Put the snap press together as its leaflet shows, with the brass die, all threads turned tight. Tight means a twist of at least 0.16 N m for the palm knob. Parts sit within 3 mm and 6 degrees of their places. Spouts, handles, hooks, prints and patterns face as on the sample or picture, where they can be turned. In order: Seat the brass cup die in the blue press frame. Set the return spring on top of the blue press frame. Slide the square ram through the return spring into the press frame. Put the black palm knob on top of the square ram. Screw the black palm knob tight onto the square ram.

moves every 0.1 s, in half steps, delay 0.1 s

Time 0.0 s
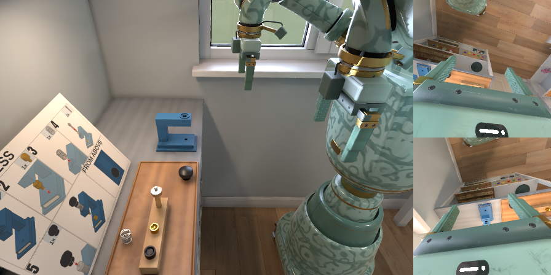C538 R531583423500600500504500400110e561529490 L561573339500600500503500400110e600533280

hold
L502500500 B501500499
B504501498
B508502497
R500500500 B513502495
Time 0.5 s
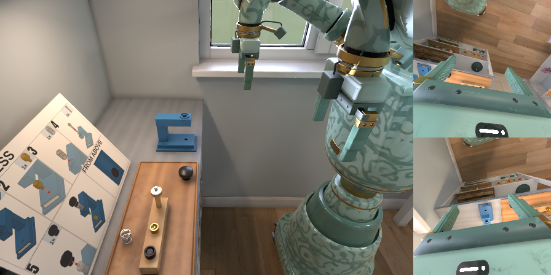C538 R530583424500600500504500400110e560529490 L559573339500600500502500400110e597533280

B516503493
B519504491
L500498500 B522504490
B524504489
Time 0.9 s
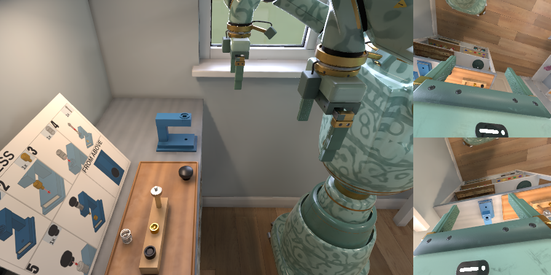C538 R522583425500600500501500400110e554529491 L549573339500600500500500400110e586533279

B525505488
B526505488
B526505488
B525505489
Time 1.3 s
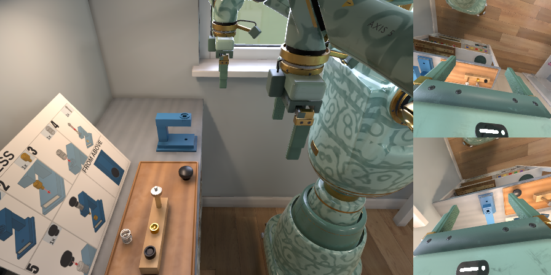C538 R512583427500600500498500400110e546529491 L536573340500600500496500400110e571533279

B524505489
B522504490
B519503491
R502498500 B516503493
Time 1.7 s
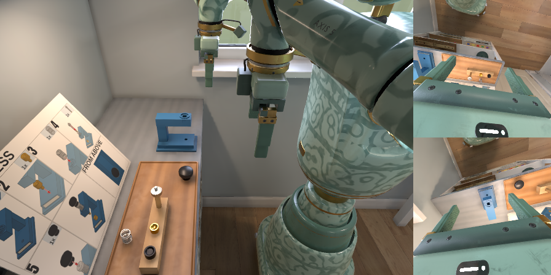C538 R504583428500600500495500400110e541529492 L525573342500600500493500400110e560533279

B512502495
B508502496
B504501498
hold
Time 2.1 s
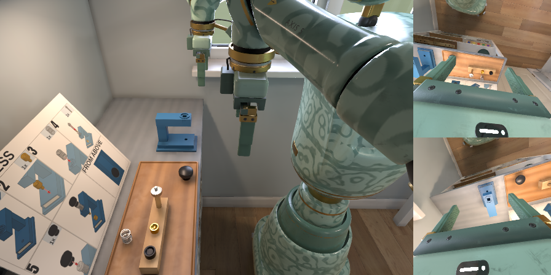C538 R499583430500600500493500400110e536529493 L520573342500600500492500400110e552533280

hold
hold
hold
R516482498 L486518496501502508460
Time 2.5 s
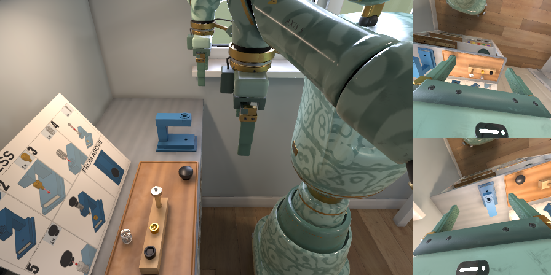C538 R500583430500600500493500400110e536529493 L520573342500600500492500400110e552533280

R535462497 L473538492501504518460
R555440496 L459560488502504527460
R567426495 L447574487504506533473
R572420494 L439580485503508537500
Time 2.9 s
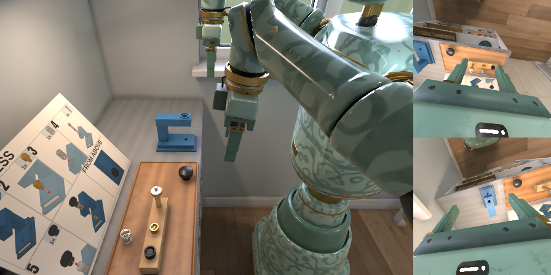C538 R508574429499600500493500400110e539525494 L513583341486599502489500401048e552539277

R574420494 L438582483505506539500
R574422494 L440582484505506539500
R568428493 L442580484505508539500
R553444495 L439580485504508541500
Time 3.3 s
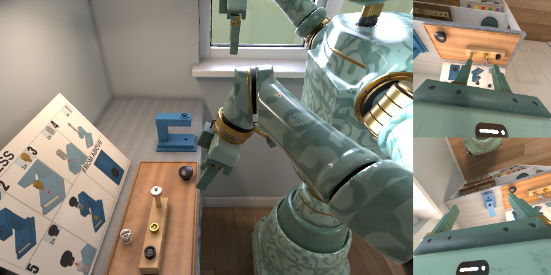C538 R523557428499600500493500400110e547516495 L499600338460591507484500401044e556553272

R535462499 L439580485506506541500
R516480500 L439580485507508539500
L442578484507508539500
L444576484507508537500
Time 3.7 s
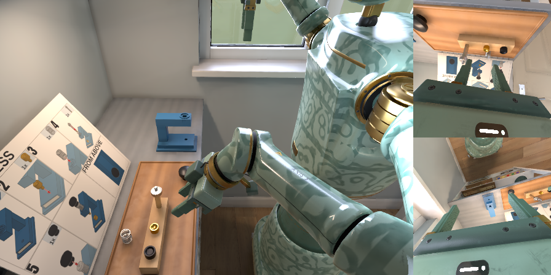C538 R530551427500600500493500400110e551511495 L486617335437576514479500402044e561563269

L449570487507508535500
R502500500 L463554491506506527500
L477536495505504519500
L488518498
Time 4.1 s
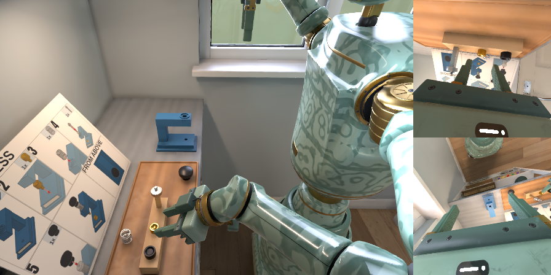C538 R530551427500600500493500400110e551511495 L476630333422560520475500403044e561571269

hold
hold
hold
L493506505e487496504
L484514510
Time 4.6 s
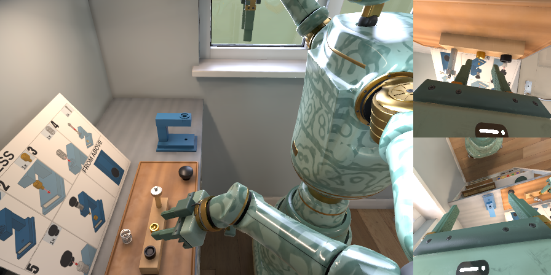C538 R530551427500600500493500400110e551511495 L475632333421558521474500403044e560572270

L478516513500500502500
L480518513
L485518508
L491514505
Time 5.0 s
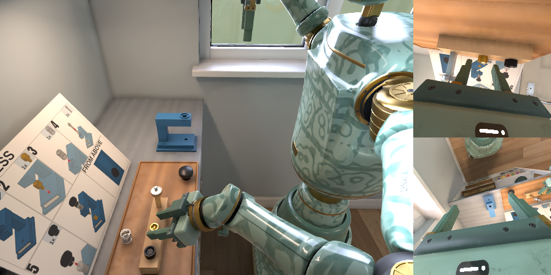C538 R530551427500600500493500400110e551511495 L471635336421557521474500403044e556574272

L498508502
L500502500
hold
L500498500500500500460
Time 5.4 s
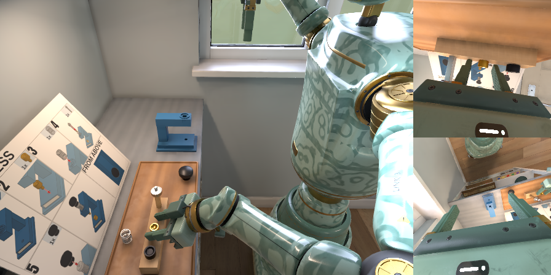C538 R530551427500600500493500400110e551511495 L470638336421557521474500403044e554575273

L500500500500500500460
L500500500500500500460
L502500500500500500479
hold
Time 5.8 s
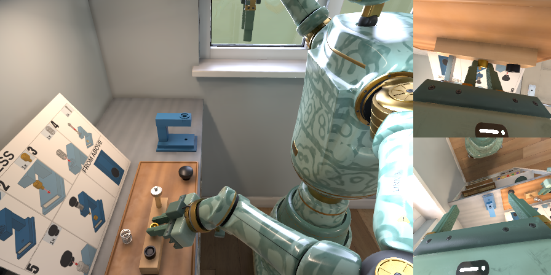C538 R530551427500600500493500400110e551511495 L470638336421557521474500403020e554575273

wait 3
L500482500
L502462500
L509450505500502500500
L520446513
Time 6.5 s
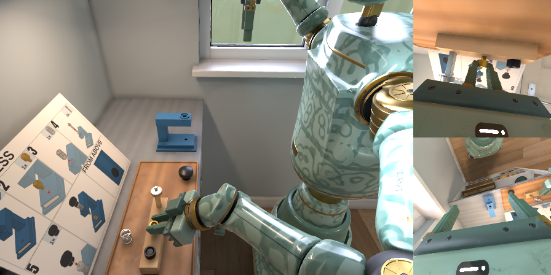C538 R529551427500600500493500400110e551511495 L470634336421557521474500403020e555573272

L543446524500504500500
L563450539500506500500
L566462560500508500500
L557474581500508500500e470502514
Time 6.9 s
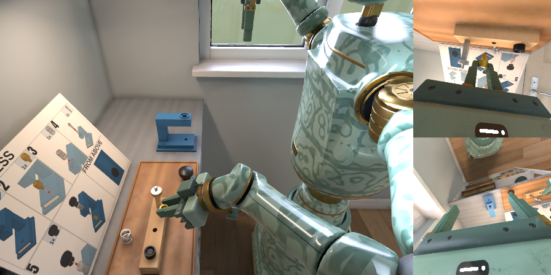C538 R530551427500600500493500400110e551511495 L481622342422557524471500404020e559570270

L537490596500508500500e437510534
L522502604502508500500e420520549
L511510607502508500500e415528563
L505512606500508500500e417532571
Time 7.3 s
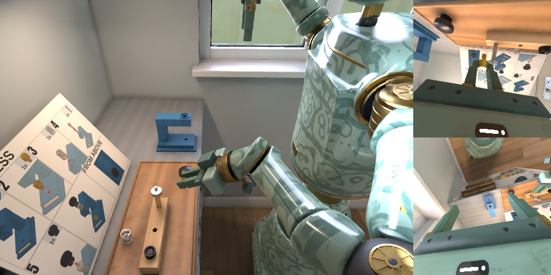C538 R530551427500600500493500400110e551511495 L488621363423557529465500406020e543574280

L500516605500508500500e422532580
L496518604500508502500e430530585
L494520602500508500500e439530586
L494520602500508500500e449530588
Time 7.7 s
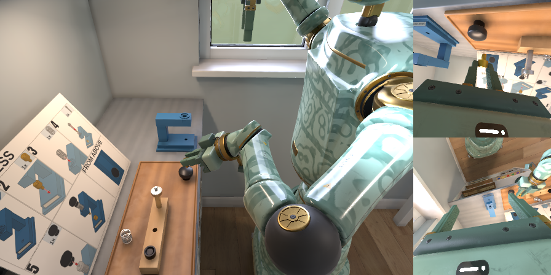C538 R530551427500600500493500400110e551511495 L488625385425557533460500408020e528581298

L492520604502508500500e457528591
L492522602502508500500e465524590
L492522602500508500500e471522591
L492522598500508500500e479518590
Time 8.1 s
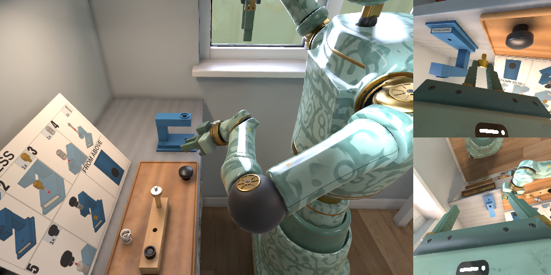C538 R530551427500600500493500400110e551511495 L486629404427557537456500410020e521585313

L493520596500508500500e486516587
L494518588500506500500e491514580
L495514566500506500500e496510560
L496508542e499504536
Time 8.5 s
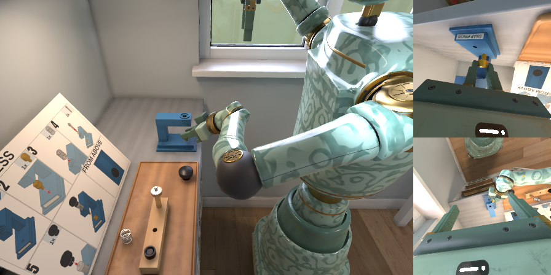C538 R530551427500600500493500400110e551511495 L484634425429558540451500413020e518589332

L498504518e500500516
L499500504
hold
hold
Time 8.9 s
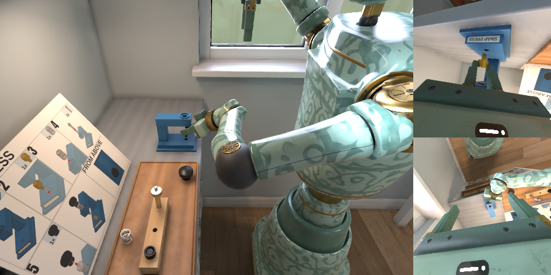C538 R530551427500600500493500400110e551511495 L484635431429557541450500413020e518589337

L500500500
L500504498
L501508496502500500500
L501508494
L501508496
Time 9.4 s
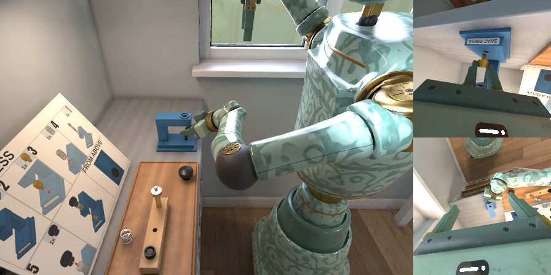C538 R530551427500600500493500400110e551511495 L484636430429557542450501414020e518590337

L500508498
L500510500
L500508500
L502508500
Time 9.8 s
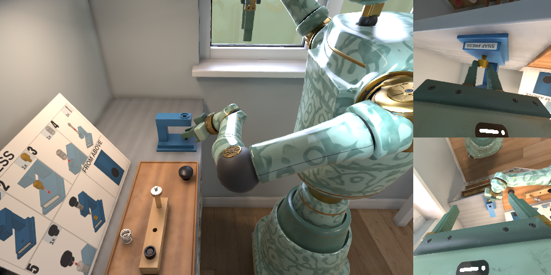C538 R530551427500600500493500400110e551511495 L483638430429557542450501413020e519592337

L502508500
L502510500
L502508500
L500506500500500500515
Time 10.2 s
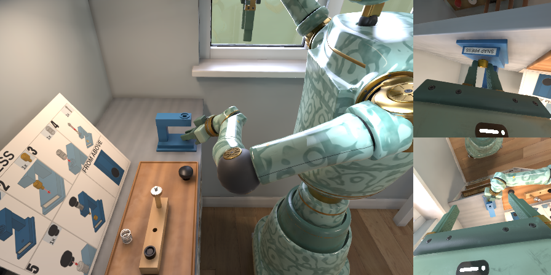C538 R530551427500600500493500400110e551511495 L484640430429557542450501413020e519593337

hold
hold
hold
hold
hold
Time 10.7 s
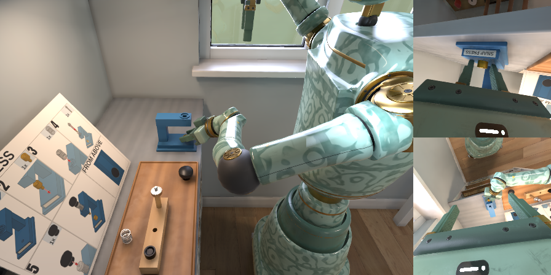C538 R530551427500600500493500400110e551511495 L484641430429557542450501414035e519593337

hold
L516492490
L531484480e499496480
L535478467499496496500
L525476453493492489509
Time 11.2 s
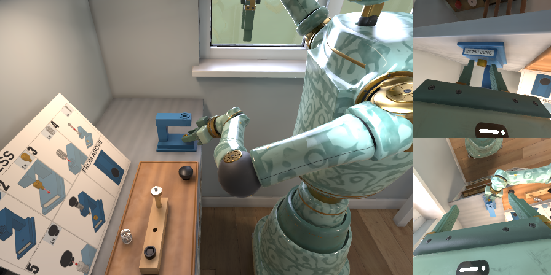C538 R530551427500600500493500400110e551511495 L488639427429557542450501413035e519592333

L513476435491488481500e496472457
L501476419487486476500e495458451
L492472410486484472500e496450445
L485470407486482470500e498446443
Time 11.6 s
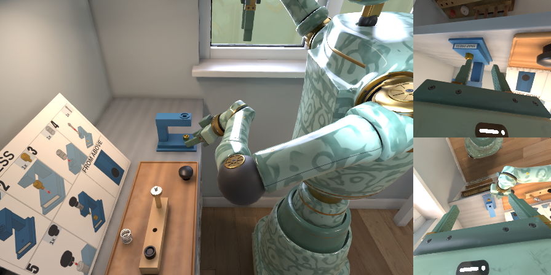C538 R530551427500600500493500400110e551511495 L490634415434568533457501410044e519587325

L475466406488482470500e502442442
L469462405490482470500
L465458402490484472500
L463456404492486473500
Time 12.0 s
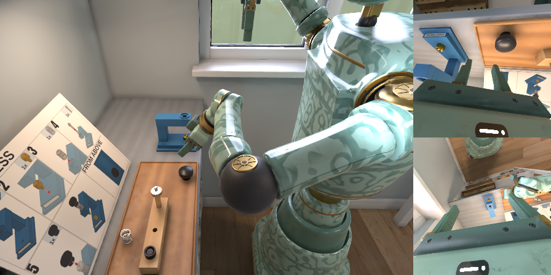C538 R530551427500600500493500400110e551511495 L484627392449584517470501405044e520573310

L462456408493486475500
L460456410493486475500
L460456412493486475500
L460458410495486475500
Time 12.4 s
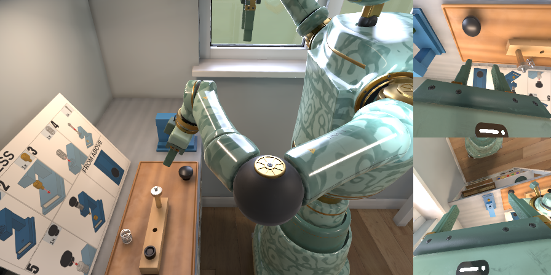C538 R530551427500600500493500400110e551511495 L477619375462592509478500403044e523566302

L460464410495486475500
L456472407495486475500
L456490407497486475500
L458510411497486475500
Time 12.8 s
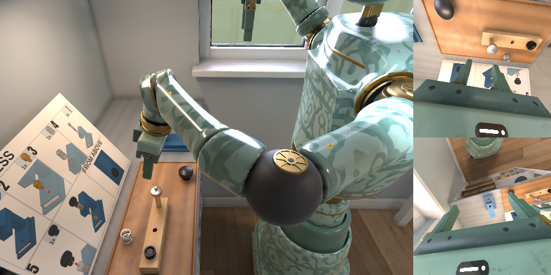C538 R530551427500600500493500400110e551511495 L466611353481598503489500401044e525560299

L464542424497488479500
L470570443498490484500
L478586458498492488500
L482588469497494492500
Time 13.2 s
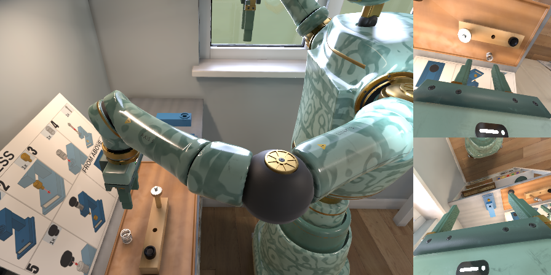C538 R530551427500600500493500400110e551511495 L459619339495600501497501400044e523564302

L489570480
L493546489500498498500
L497522494
hold
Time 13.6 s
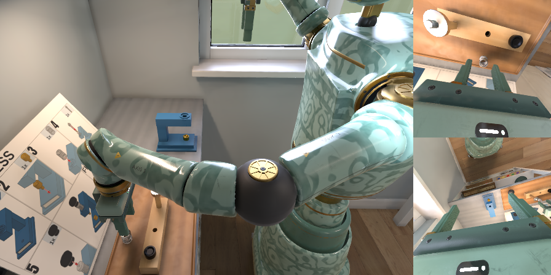C538 R530551427500600500493500400110e551511495 L455634334500600501500501400044e522571306

hold
hold
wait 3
L502498502
hold
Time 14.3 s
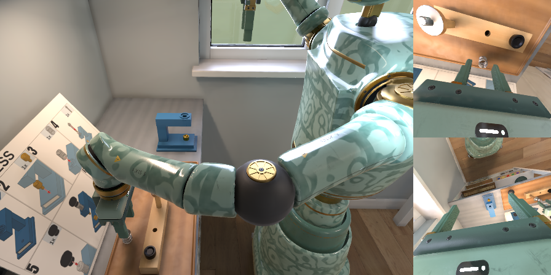C538 R530551427500600500493500400110e551511495 L455635334500600501500501400044e522572306

L502498500
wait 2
L496514497
L491528495498500500500
L491534495
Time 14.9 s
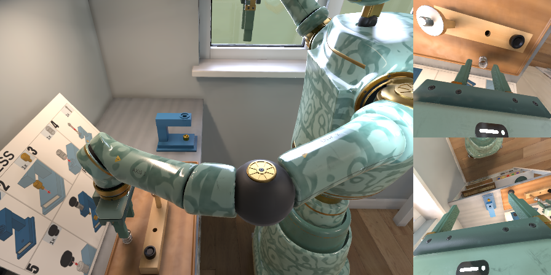C538 R530551427500600500493500400110e551511495 L455636334500600501500501400044e521572306

L495532495
L498530498
L500526500
L500514500
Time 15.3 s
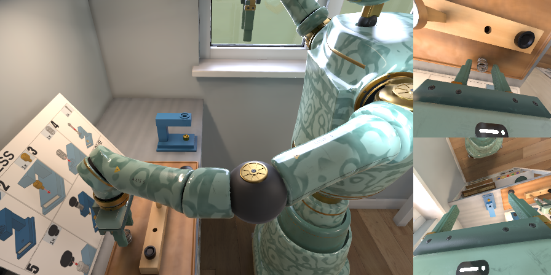C538 R530551427500600500493500400110e551511495 L453643333500600500500500400044e521576310

hold
hold
L502498500500500500460
L502500500500500500460
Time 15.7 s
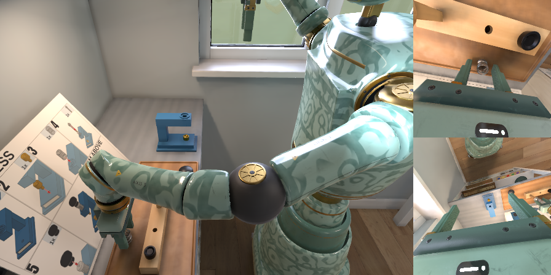C538 R530551427500600500493500400110e551511495 L453645333500600500500500400044e521577310

L500500500500500500473
hold
hold
hold
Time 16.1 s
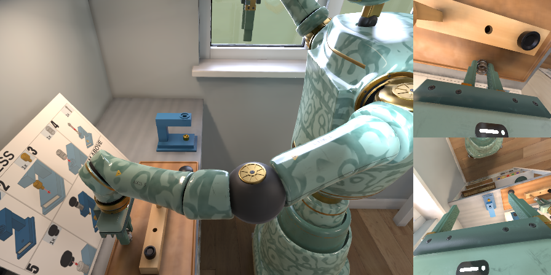C538 R530551427500600500493500400110e551511495 L453645333500600500500500400022e521577310

L503478505
L505454511
L509428525
L512416542500500500500
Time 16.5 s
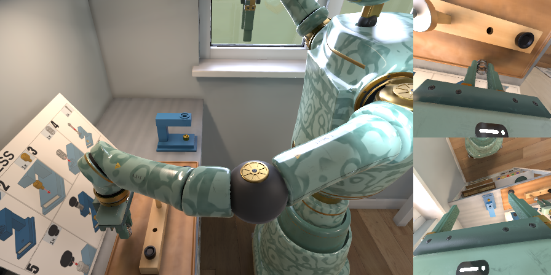C538 R529551427500600500493500400110e551511495 L454639335500600500500500400022e521575309

L518414557e494450503
L523420570
L525430578500500500500
L527442584
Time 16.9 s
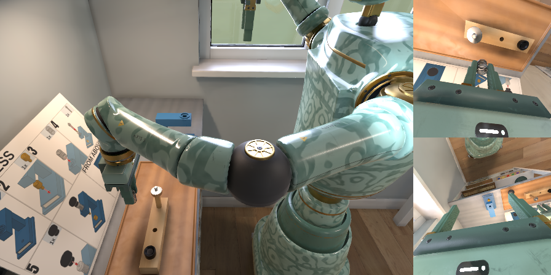C538 R530551427500600500493500400110e551511495 L458621348500600499500499400022e520565309

L528450589
L529456593502500500500
L531460595
L531464595
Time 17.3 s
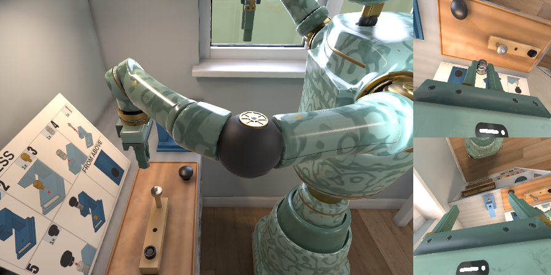C538 R530551427500600500493500400110e551511495 L465610369499600500500500400022e516557318

L531468597
L531470599
L533472599
L533476597
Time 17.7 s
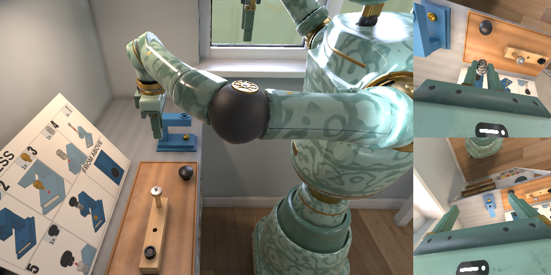C538 R530551427500600500493500400110e551511495 L471604388500600500500500400022e514553328

L533480599
L533486599
L533498599
L533512597
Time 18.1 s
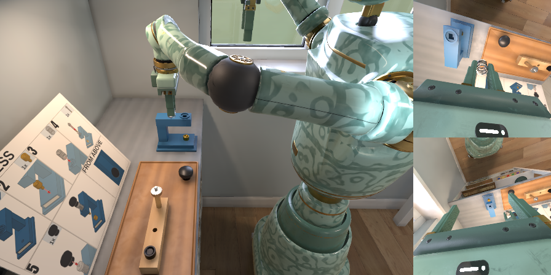C538 R530551427500600500493500400110e551511495 L479601412500600499500499400022e514549349

L531534585
L523550568
L516546547
L510532530
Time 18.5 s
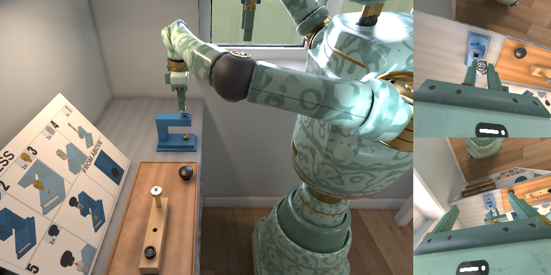C538 R530551427500600500493500400110e551511495 L484609426500600499500499400022e516553360

L506516515
hold
hold
hold
hold
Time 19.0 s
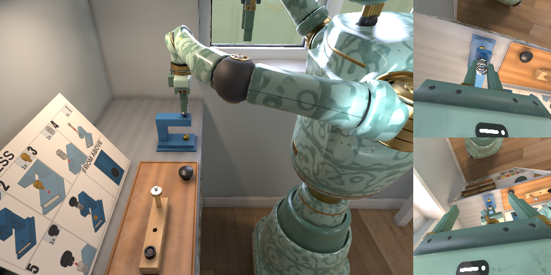C538 R530551427500600500493500400110e551511495 L485612429500600500500500400022e517555364

hold
L500498498
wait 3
L502502500
L502504500
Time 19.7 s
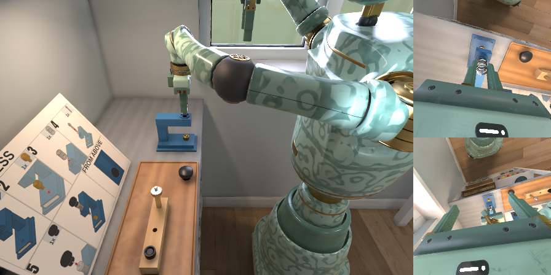C538 R530551427500600500493500400110e551511495 L485612429500600500500500400022e516555364

L502506498
L502506500
L502506500502500498500
L502506500
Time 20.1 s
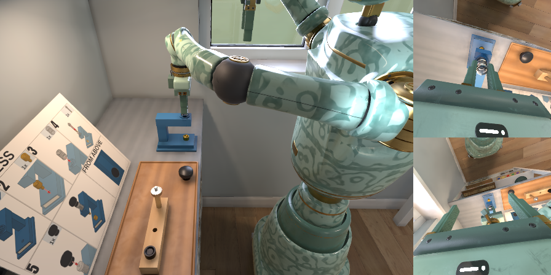C538 R530551427500600500493500400110e551511495 L485613429501600500500500400022e516556364

L502508500
L502508500
L502504500500500502520
hold
